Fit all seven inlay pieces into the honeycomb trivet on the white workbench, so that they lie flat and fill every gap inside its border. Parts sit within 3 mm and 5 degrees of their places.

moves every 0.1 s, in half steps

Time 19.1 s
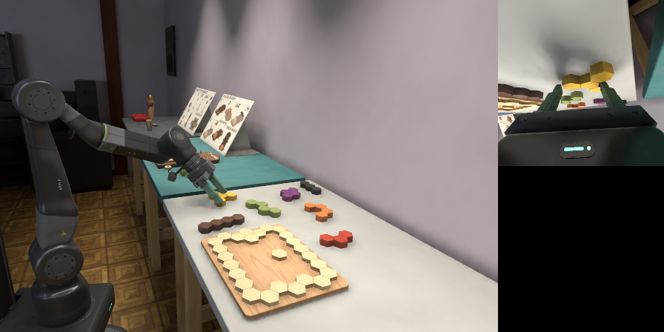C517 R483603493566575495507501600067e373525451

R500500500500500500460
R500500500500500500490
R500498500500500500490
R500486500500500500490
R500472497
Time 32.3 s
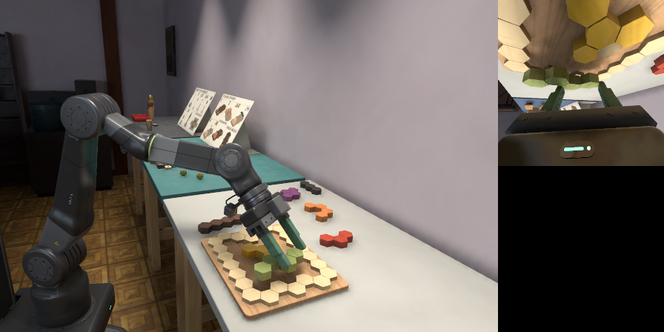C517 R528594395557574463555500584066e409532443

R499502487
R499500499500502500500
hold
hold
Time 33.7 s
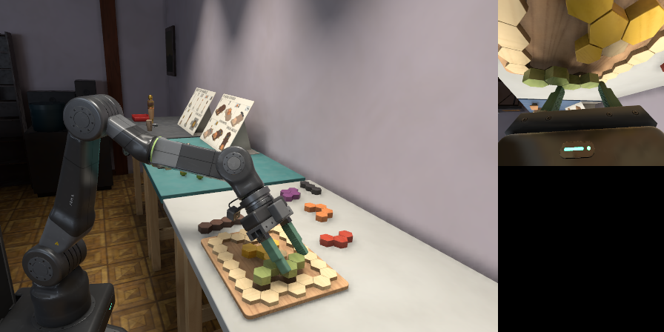C517 R528595393556573461558500582066e410533443

R497510500
R497510500
R499508501
R499508501
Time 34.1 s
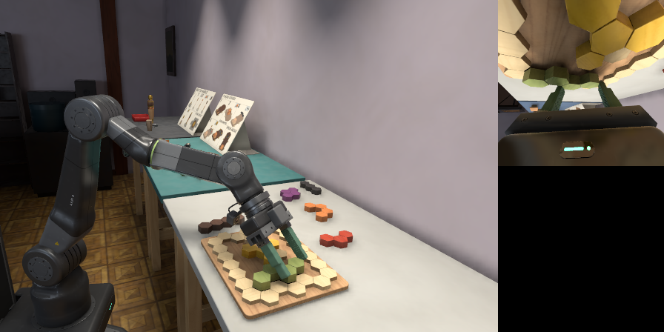C517 R528598393556573461558500582066e411533443

R497510503
R496510501
R497506500
hold
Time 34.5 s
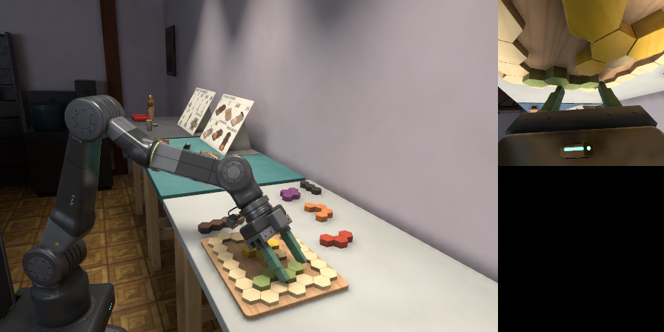C517 R528600393556573461558500582066e411533443

R499500501
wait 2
R499498501500502500510
hold
R499498501500500500500
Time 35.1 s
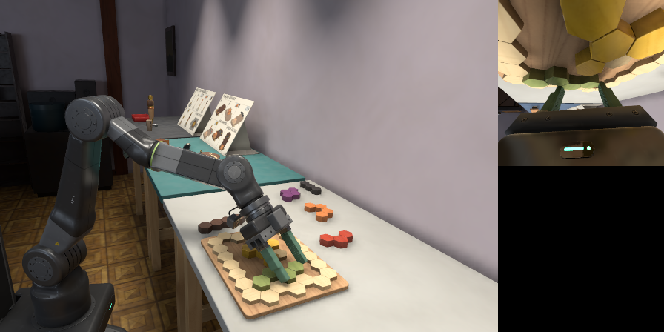C517 R528600393555573460558500581066e411533443

hold
hold
R497496500
R497494500
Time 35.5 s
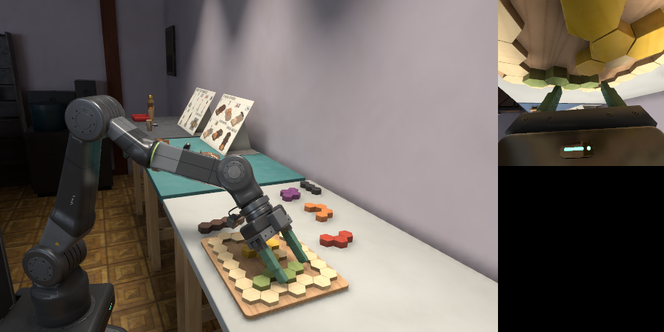C517 R528600393555573461558500581076e411533443

R499488501
R499480501
R500472503500500500472
R508470515
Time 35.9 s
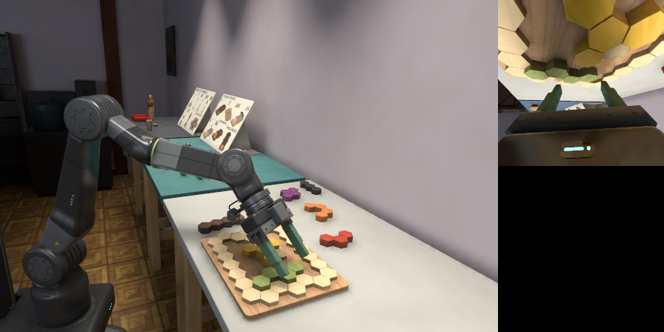C517 R528595394555573461558500581076e410533443

R520474531
R531484550499502499500
R542490564
R551494578497502497500
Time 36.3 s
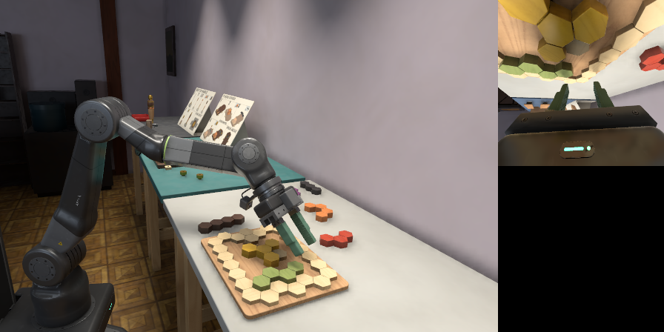C517 R536592405555573460559500581048e414534446

R555498582
R555502585499502499500
R555502582500502497500
R551506578500502497500
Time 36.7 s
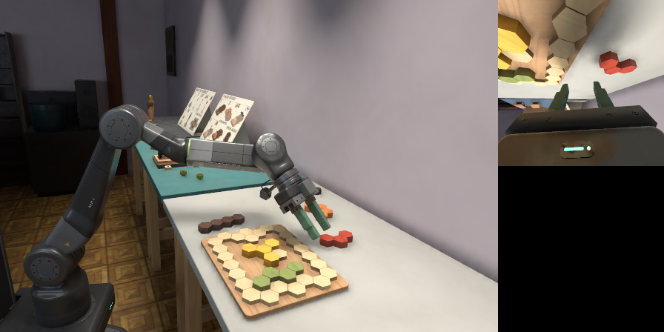C517 R548593423556572458560500580048e424539453

R545512567499502499500
R533514551
R524512535500500497500
R510506518
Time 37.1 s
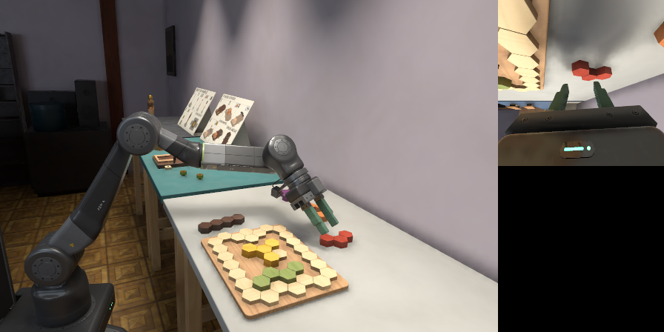C517 R555596433556571457561500579048e431544458

hold
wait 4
R499498499
hold
hold
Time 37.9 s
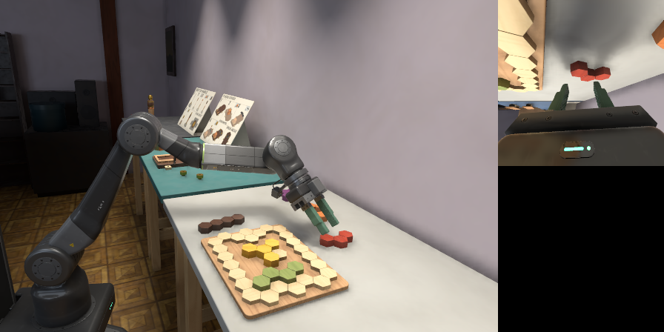C517 R555596433556571457561500579048e432545458

hold
R497508500
R497518500499502501500
R499524499
R497524500
